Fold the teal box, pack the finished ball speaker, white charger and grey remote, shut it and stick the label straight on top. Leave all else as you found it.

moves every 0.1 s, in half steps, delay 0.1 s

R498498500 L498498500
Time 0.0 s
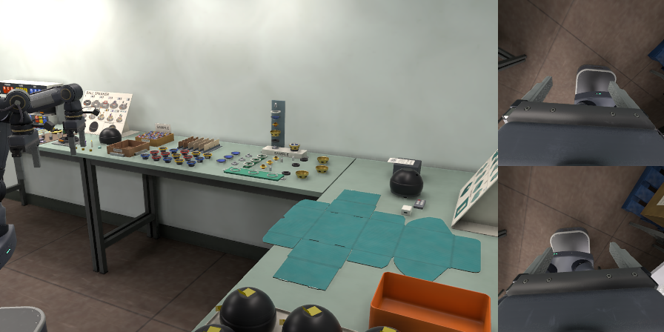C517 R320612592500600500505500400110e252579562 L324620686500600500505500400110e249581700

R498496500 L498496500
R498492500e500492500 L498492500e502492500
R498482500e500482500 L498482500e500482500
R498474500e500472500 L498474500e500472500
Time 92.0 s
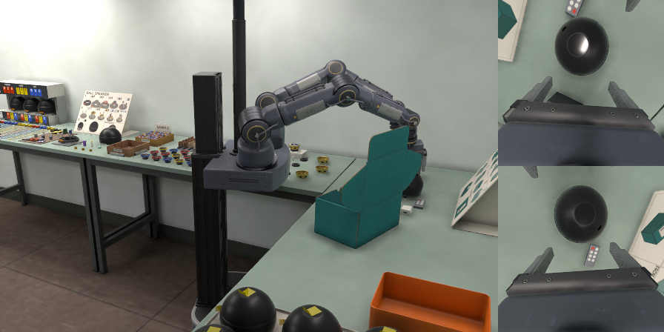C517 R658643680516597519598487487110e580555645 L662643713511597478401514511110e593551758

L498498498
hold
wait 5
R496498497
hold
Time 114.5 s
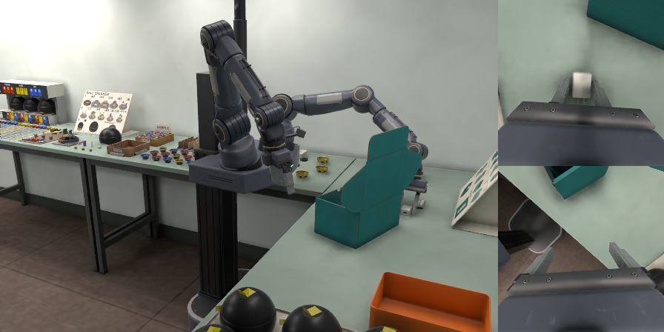C517 R524620577520598507535500406109e473509614 L647671643485596476415500552039e614573708

L500500502500500500497
hold
L498498502500500498497
hold
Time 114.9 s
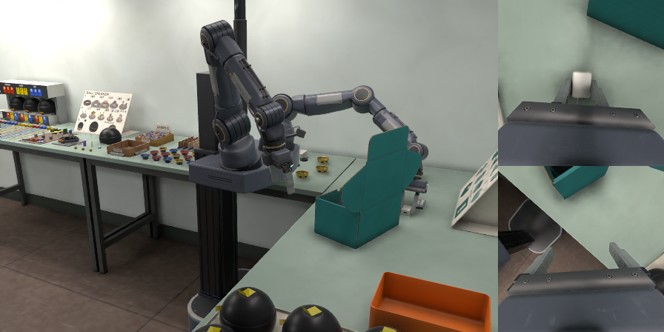C517 R524620577520598507535500406109e473509614 L648671643485596477415499552036e614573708

L498498502500500500497
L500498502
hold
hold
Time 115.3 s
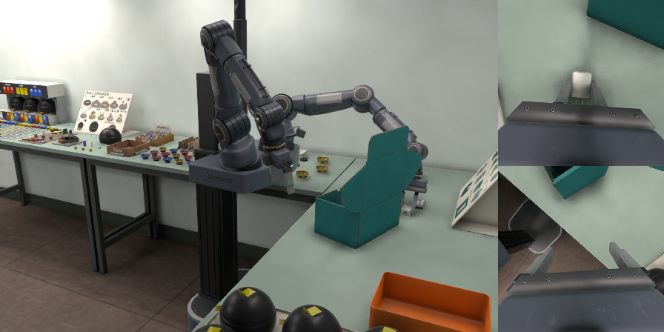C517 R524620577520598507535500406109e473509614 L648671643485596477415500552032e614573708

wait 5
L498496502
L498486502
L500472502
L500458502
L500450500
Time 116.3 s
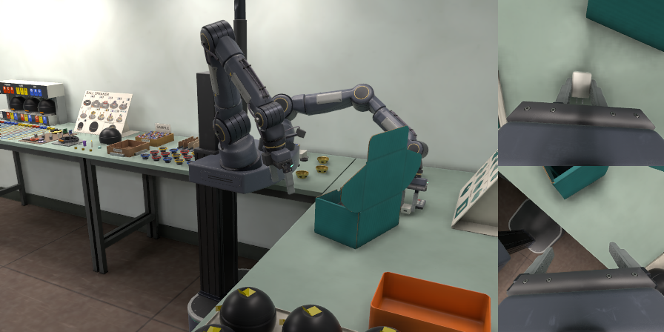C517 R524620577520598507535500406109e473509614 L647669643485596477415500552032e614571708

L500454500
L498464502
L498480502
hold
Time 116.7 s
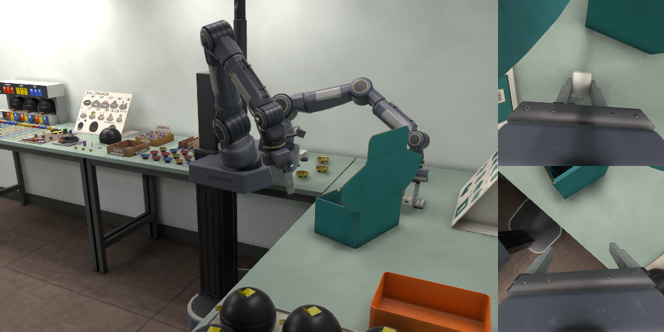C517 R524620577520598507535500406109e473509614 L648660643485596477415500552032e613565710

hold
L496482509500502500500
L492462521502504500500
L486438532504506499500
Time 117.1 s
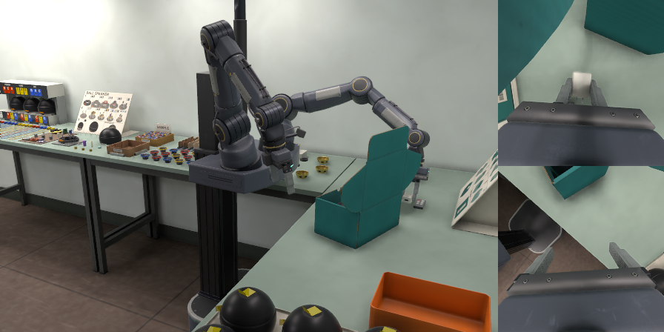C517 R524620577520598507535500406109e473509614 L647658643485596477415499553032e613563711

L475422536506510499500
L459410531508512500500
L444414518510514500500
L427426496510514500500
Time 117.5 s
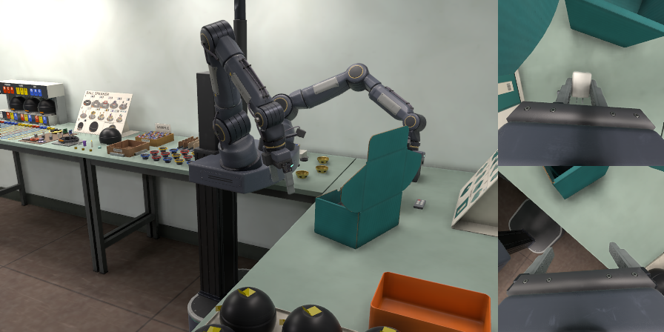C517 R524620577520598507535500406109e473509614 L643645649485597481418498557032e609549716

L415444476510514502500
L412464459510512502500
L412478449508510502500
L412490440506510501500
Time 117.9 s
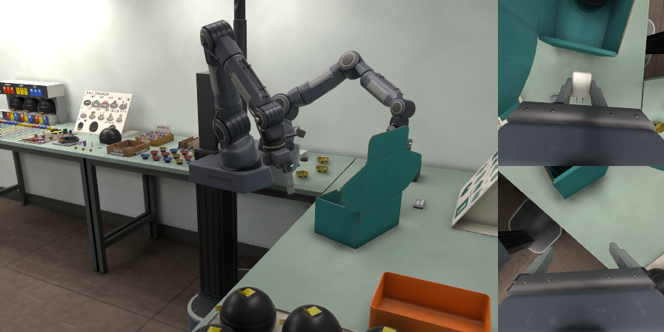C517 R524620577520598507535500406109e473509614 L625630645483598491425493566032e602539713

L414498437506508501500
L417504435506508501500
L423512436504508501500
L444538455502506500500
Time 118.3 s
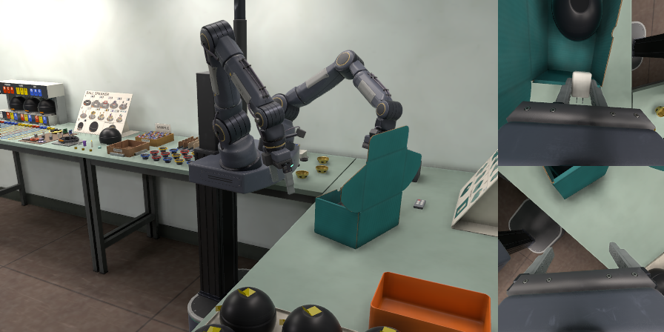C517 R524620577520598507535500406109e473509614 L609629633482598496429490569032e596538701

L470562478502502500500
L493578497
L505582507
L506580511
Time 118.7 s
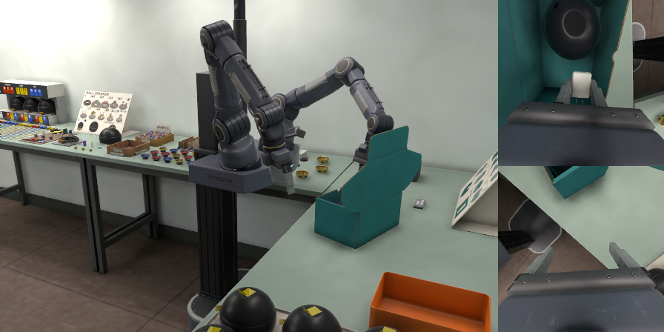C517 R524620577520598507535500406109e473509614 L599641624481598499431487572032e595545691

L502572511
L496564509
L494558509
L497548507
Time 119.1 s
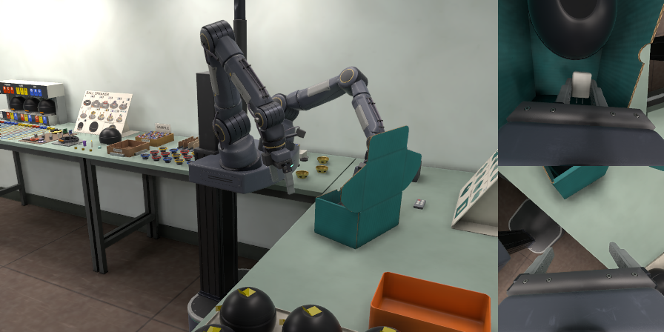C517 R524620577520598507535500406109e473509614 L600658626481598499431487572032e598553688

L499536506
L497530506
L497524504
L497514504
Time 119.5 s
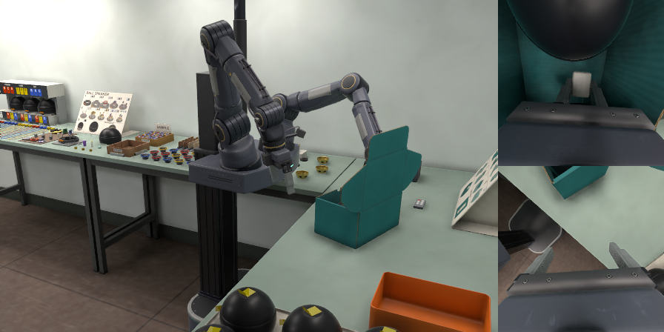C517 R524620577520598507535500406109e473509614 L599667627481598499431488572032e599558686

hold
hold
L500498502500500500511
hold
hold
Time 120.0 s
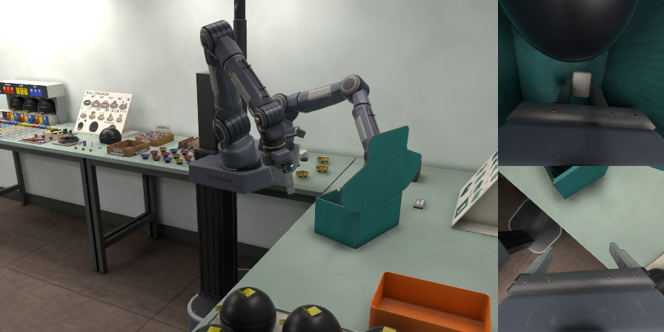C517 R524620577520598507535500406109e473509614 L599669627481598499431487572032e600560686

hold
hold
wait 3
L500490502
L500474502
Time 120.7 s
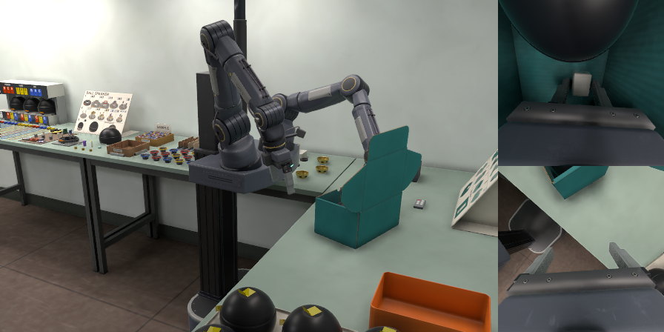C517 R524620577520598507535500406109e473509614 L599669627481598499431487572043e600560686

L500458502e501480515
L498448502
L502434500
L502416498
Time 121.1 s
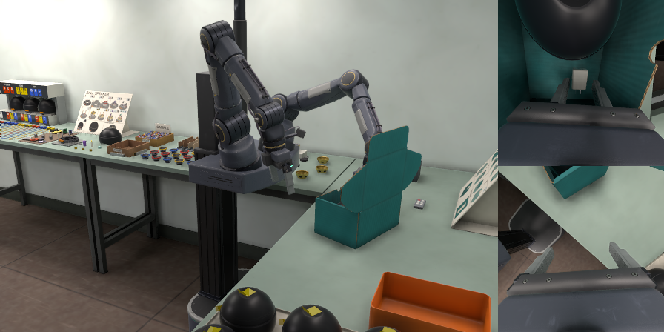C517 R524620577520598507535500406109e473509614 L599661627481598499431488572043e599555689

L503400496
L505392497
L516400511500498498528
L534416533501494496500
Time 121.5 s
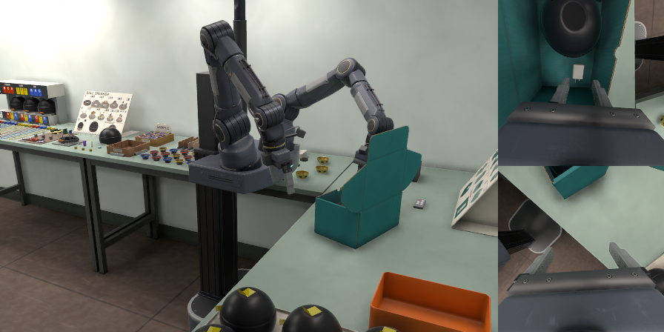C517 R524620577520598507535500406109e473509614 L600638626482598499431488572043e596544693

L555444555503490496500
L572468571503488494500
L581490575503486493500
L586504571502486492500
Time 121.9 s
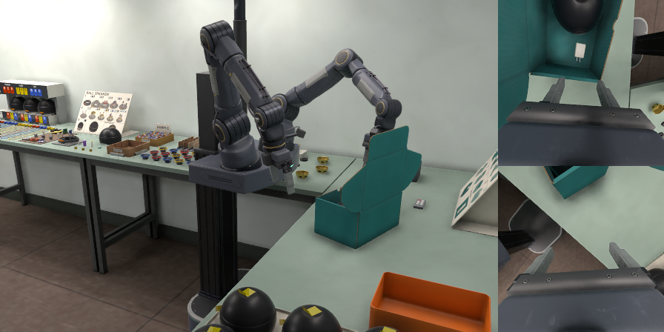C517 R524620577520598507535500406109e473509614 L611628636485599499426489567062e596536703

L590516564502486492500
L595526559502486492500
L592536550502486492500
L593544544502486492500
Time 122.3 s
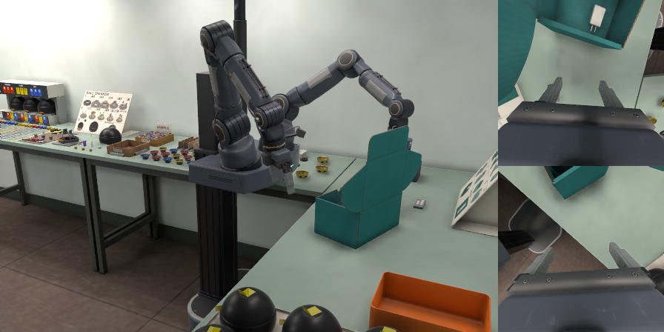C517 R524620577520598507535500406109e473509614 L632632651491600499418493557071e600538711

L592552538502486492500
L590556531502488492500
L585558526502490492500
L583560524499490494500
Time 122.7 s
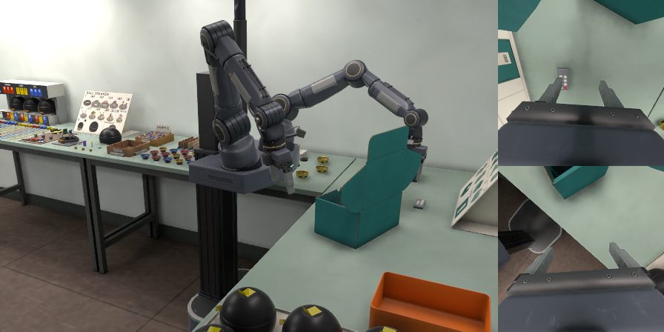C517 R524620577520598507535500406109e473509614 L652643659496600500413497549071e607548711

L568552517499492494500
L549538511501494496500
L527520507501496496500
L511508504
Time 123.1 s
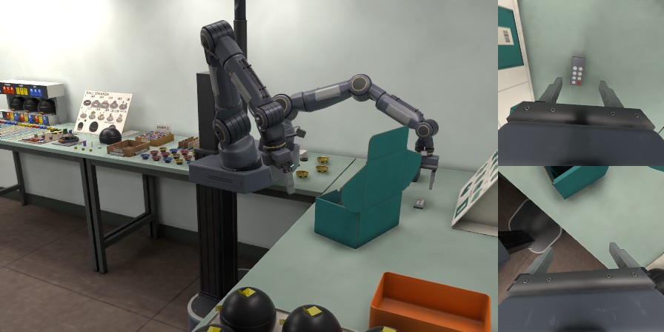C517 R524620577520598507535500406109e473509614 L666654662499600500410499544071e612561709

L502502500
L500500500
hold
hold
L500510500498502500500
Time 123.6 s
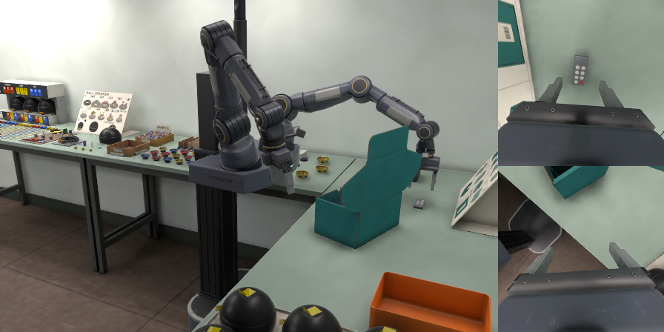C517 R524620577520598507535500406109e473509614 L667655663500600500410500544071e612563708

L502526500498504500500
L504546501500506500500
L504556501500506500500
L504550501500504500500
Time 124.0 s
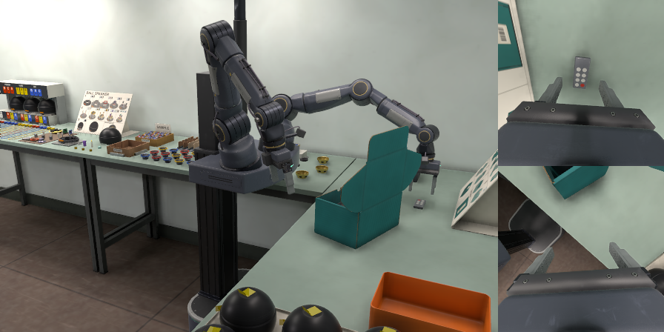C517 R524620577520598507535500406109e473509614 L667658662500600500411500546071e613567708

L502538500
L500530500
L498526500
L498514502
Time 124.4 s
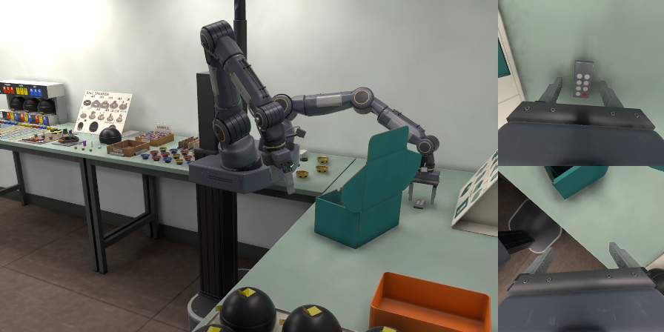C517 R524620577520598507535500406109e473509614 L668670662500600500412500548071e614575706

hold
hold
L500498500498500500497
hold
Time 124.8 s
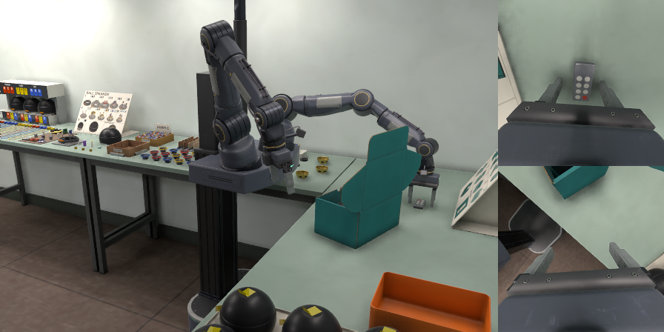C517 R524620577520598507535500406109e473509614 L668672662500600500412500548071e614576706

L498498502
hold
hold
L500498502500500500497
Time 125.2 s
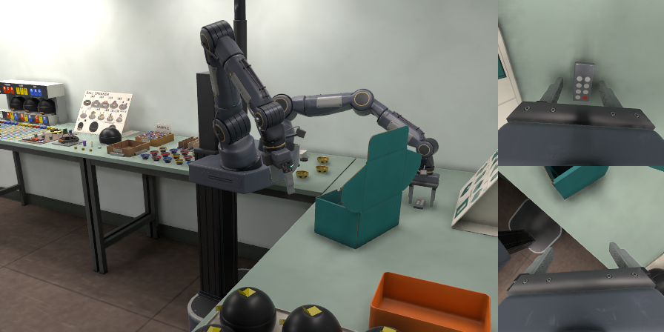C517 R524620577520598507535500406109e473509614 L668671662500600499412500548068e614576706

hold
L498500502500502500497
hold
L498498502500500500497
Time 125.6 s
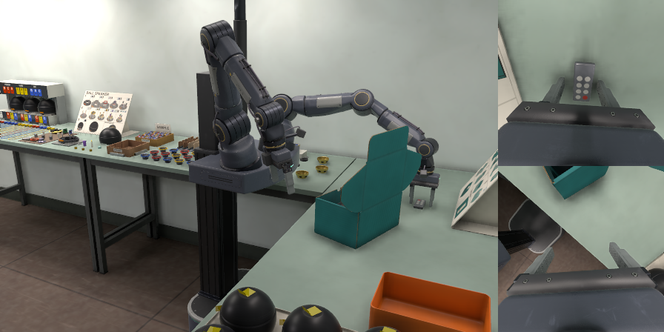C517 R524620577520598507535500406109e473509614 L668672662500600499413500549062e614576706

hold
L500498502500500500497
hold
L498498502500500500497
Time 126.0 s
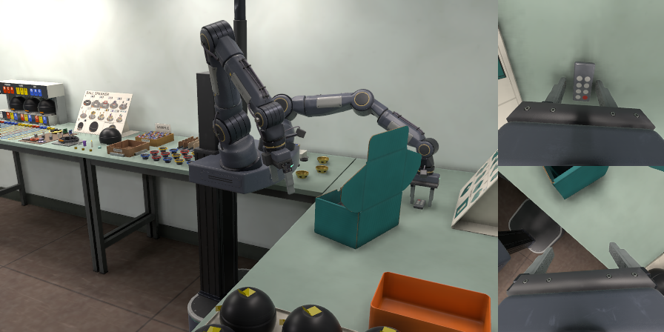C517 R524620577520598507535500406109e473509614 L668672662500600499413500549056e614576706

hold
L500498500500500500497
hold
L498498502500500500497
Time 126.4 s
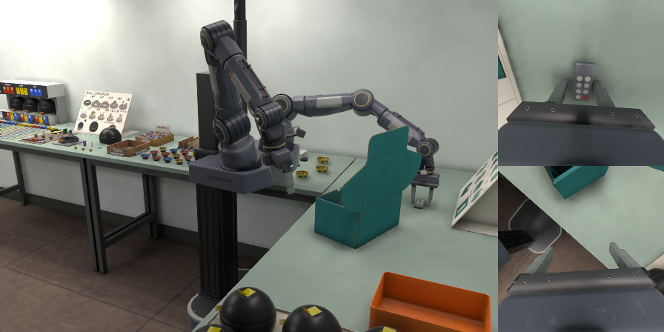C517 R524620577520598507535500406109e473509614 L668672662499600500413500548050e614576706

L498498502
L500498502500500500497
hold
L498498502500500500497
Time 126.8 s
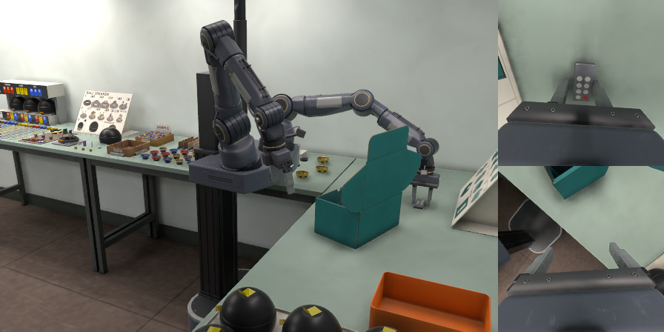C517 R524620577520598507535500406109e473509614 L668672662499600500413500549044e614576706

hold
L498498502500500498497
hold
L500498502500500500497
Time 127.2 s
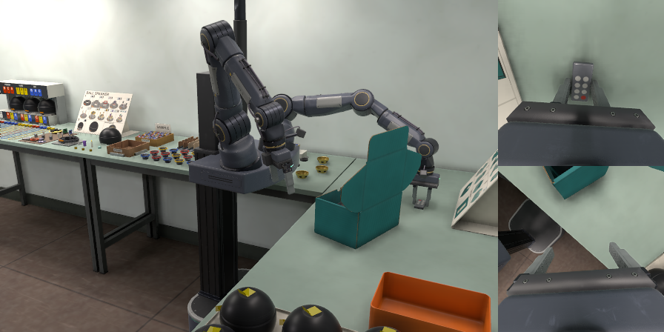C517 R524620577520598507535500406109e473509614 L668672662500600500413500548038e614576706

hold
L498500502498500500497
hold
hold
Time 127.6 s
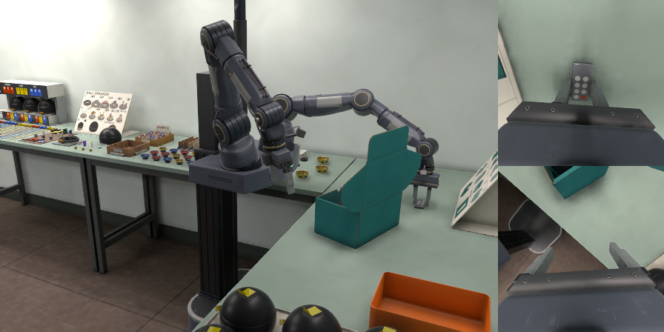C517 R524620577520598507535500406109e473509614 L668671662500600499413500548035e614576706

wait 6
L498498500
L500486500
L500472502
L500456502500500500500
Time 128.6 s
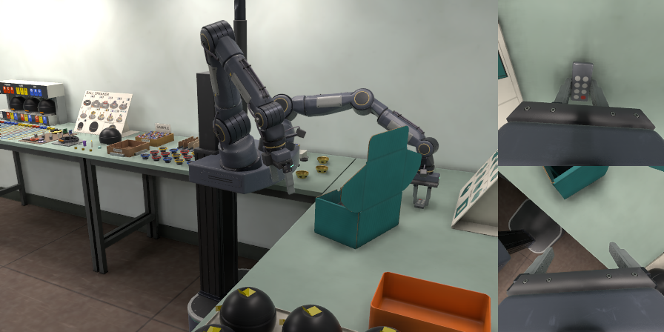C517 R524620577520598507535500406109e473509614 L668670662500600499413500549035e614575706

L498450502
L498452502
L500464502
L500480502
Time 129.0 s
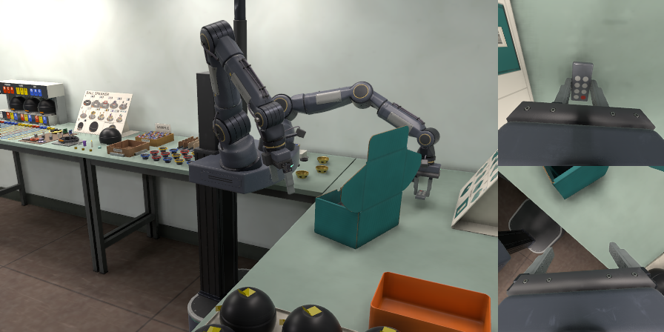C517 R524620577520598507535500406109e473509614 L668661662500600500413500549035e613569707

hold
hold
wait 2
L484488501
L466474498498502500500
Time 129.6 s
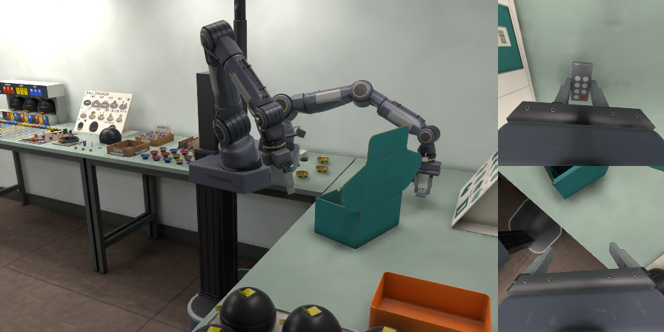C517 R524620577520598507535500406109e473509614 L668659662500600500413500549035e613567708

L444456495498506498500
L426444494498508498500
L414438490498508498500
L409438485496508499500
